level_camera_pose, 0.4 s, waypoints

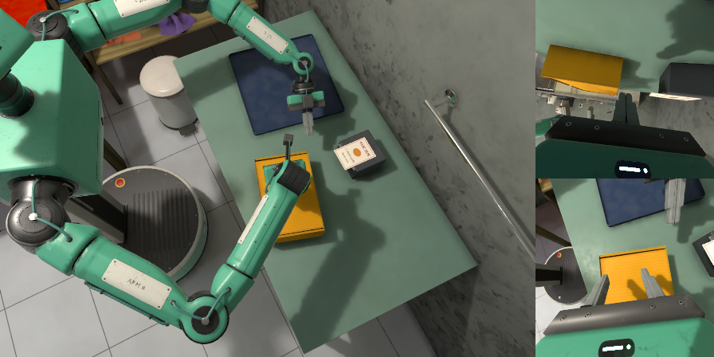R 34 1039 432, -11 86 50, 98 1 20, 59. L 131 1080 573, 14 54 -83, 99 -1 16, 0. Base. Camera 1187, 0 93 36, 100 0 0
R508760358489586550598501520059 L533770393514554417599499516000 B500500500

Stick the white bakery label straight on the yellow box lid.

R527758363509581557592471526053 L518760394515569429598500521005
